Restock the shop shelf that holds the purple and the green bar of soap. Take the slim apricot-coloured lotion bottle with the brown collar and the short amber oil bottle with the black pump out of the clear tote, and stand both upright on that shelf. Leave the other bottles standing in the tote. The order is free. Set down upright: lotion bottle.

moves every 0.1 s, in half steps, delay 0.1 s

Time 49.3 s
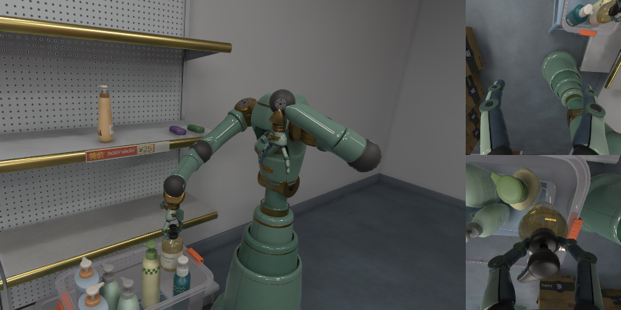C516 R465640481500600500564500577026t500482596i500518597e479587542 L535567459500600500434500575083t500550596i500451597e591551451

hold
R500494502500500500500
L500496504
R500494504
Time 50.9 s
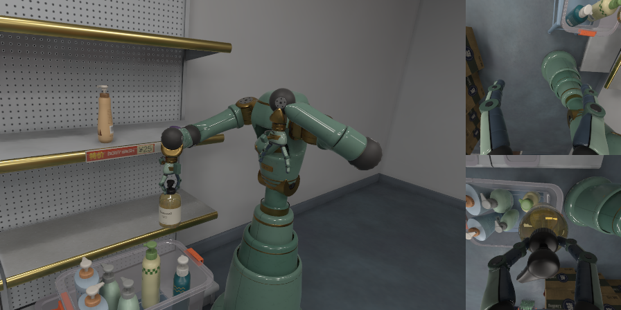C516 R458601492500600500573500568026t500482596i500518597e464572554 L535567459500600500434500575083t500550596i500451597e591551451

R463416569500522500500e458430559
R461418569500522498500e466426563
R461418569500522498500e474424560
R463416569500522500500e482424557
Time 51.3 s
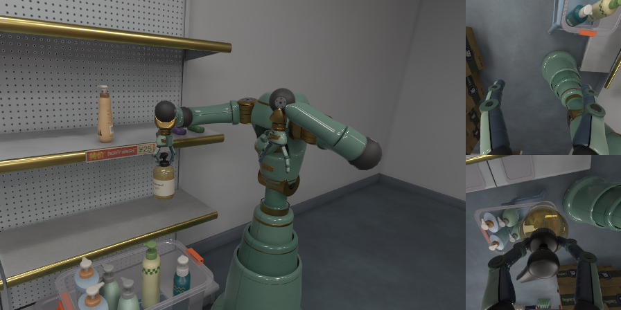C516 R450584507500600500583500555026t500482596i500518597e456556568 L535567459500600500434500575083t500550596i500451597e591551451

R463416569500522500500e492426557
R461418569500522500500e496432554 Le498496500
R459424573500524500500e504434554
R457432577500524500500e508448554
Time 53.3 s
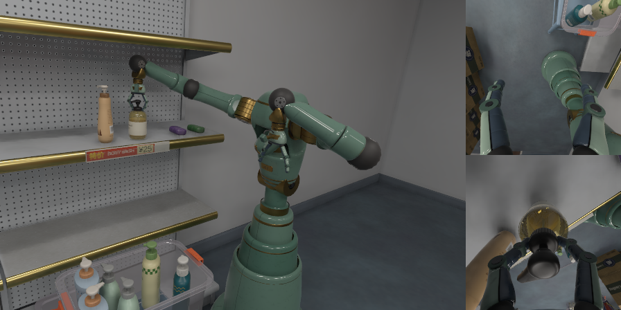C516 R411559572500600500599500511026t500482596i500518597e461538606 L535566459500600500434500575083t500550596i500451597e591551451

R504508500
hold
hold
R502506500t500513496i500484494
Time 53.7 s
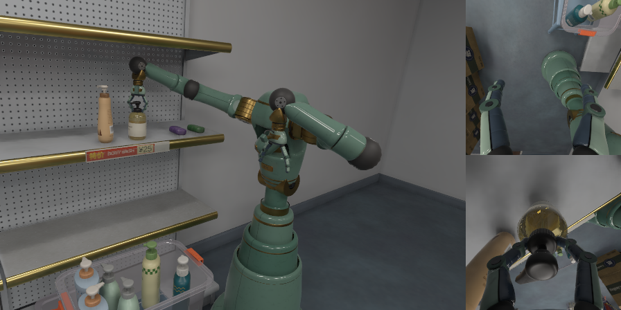C516 R411559572500600500599500511026t500481596i500517596e461538606 L535567459500600500434500575083t500550596i500451597e591551451

Rt500505499i500494499
Rt500499500i500501500
Rt500497500i500503501
Rt500495500i500505501
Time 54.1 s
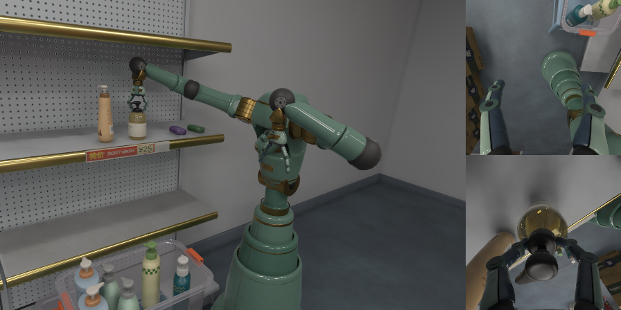C516 R411559572500600500599500511030t500478596i500519595e461538606 L535567459500600500434500575083t500550596i500451597e591551451

Rt500483500i500518501
Rt500483499i500522500
Rt500490499i500522499
R504498502t500499500i500509500 L502498502
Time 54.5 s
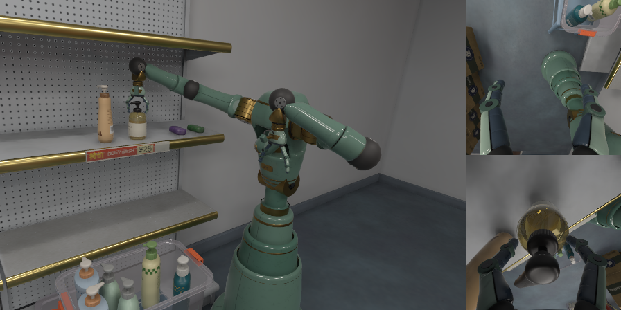C516 R411560572500600500599500511064t500462596i500537596e461538606 L535567459500600500434500575083t500550596i500451597e591551451

Ri500499500
R504496498i500495501
R501492486500500498500
R500486470
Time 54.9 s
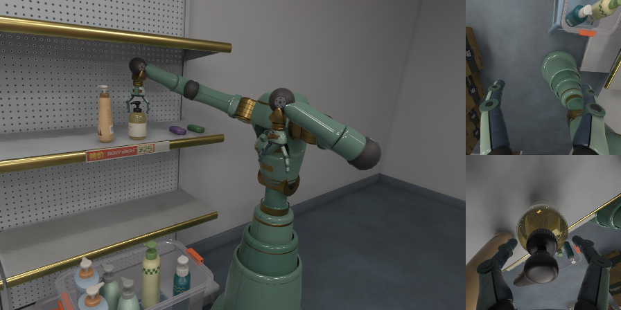C516 R411559571500600500599500511062t500464597i500537597e460538605 L535566459500600500434500575083t500550596i500451597e591551451

R500484450
R505484433i500499500
R521488426
R539494425e496488468
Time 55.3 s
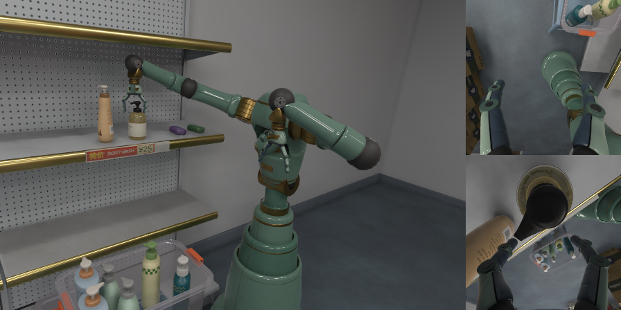C516 R412557558501600500599499511061t500464597i500536597e458535596 L535567459500600500434500575083t500550596i500451597e591551451

R557502426
R571508427
R577512428
R575510430
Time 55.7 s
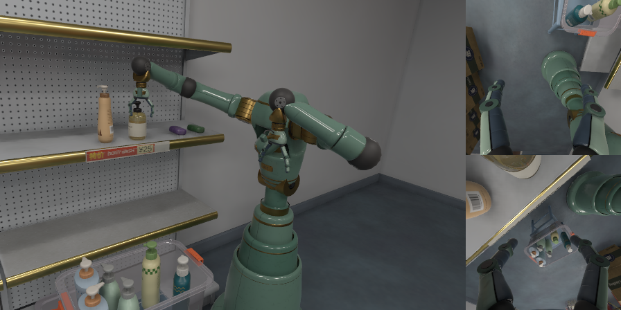C516 R428558539500600500599500511060t500464597i500536597e458535593 L535566459500600500434500575083t500550596i500451597e591551451

R570510435
R560508444e498492468
R545506459e500490474
R528502476
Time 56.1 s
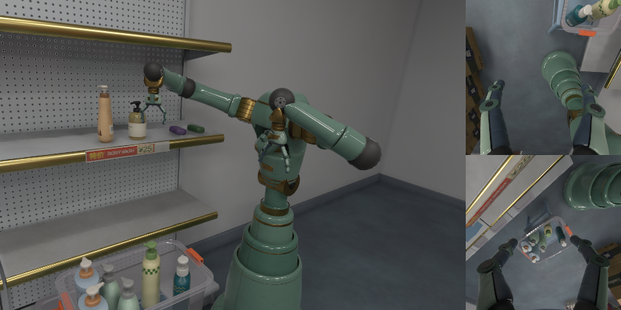C516 R438560529500600500599500511060t500464597i500536597e457534587 L535567459500600500434500575083t500550596i500451597e591551451

R513500489
hold
R502500502
hold
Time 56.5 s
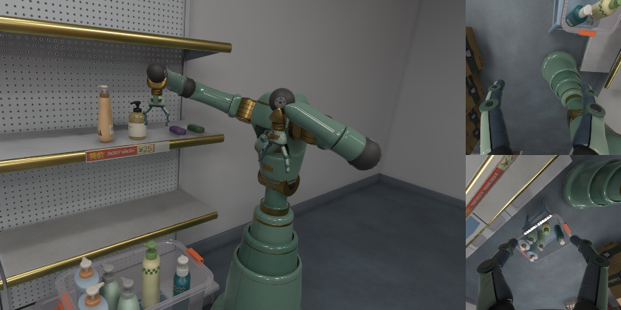C516 R440561527501600500599499511060t500464597i500536597e457534586 L535566459500600500434500575083t500550596i500451597e591551451

hold
hold
hold
hold
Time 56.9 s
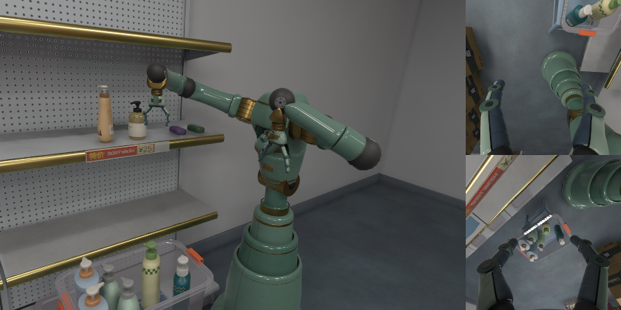C516 R440561527501600500599499511060t500464597i500536597e457534586 L535566459500600500434500575083t500550596i500451597e591551451

hold
hold
hold
hold
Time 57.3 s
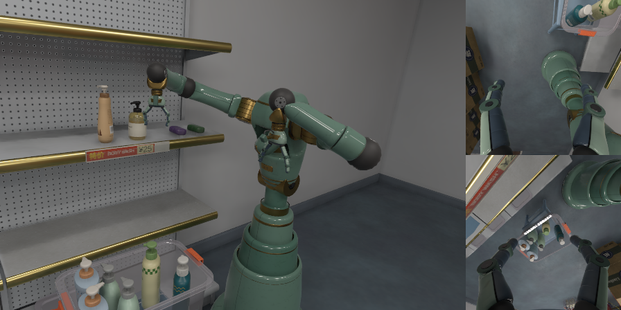C516 R440561527501600500599499511060t500464597i500536597e457534586 L535566459500600500434500575083t500550596i500451597e591551451

done
